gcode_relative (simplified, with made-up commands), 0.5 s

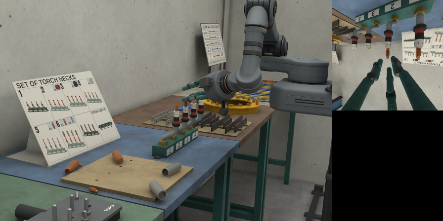R 449 163 207, 85 -43 -31, 12 73 -67, 31. Base. Camera -127 1627 475, 40 -89 -21, -91 -42 3

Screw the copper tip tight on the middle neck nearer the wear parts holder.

G91 G1 X3.9 Y-1.5 Z2.5 A-1.1 B19.5 C5.4 S31.1
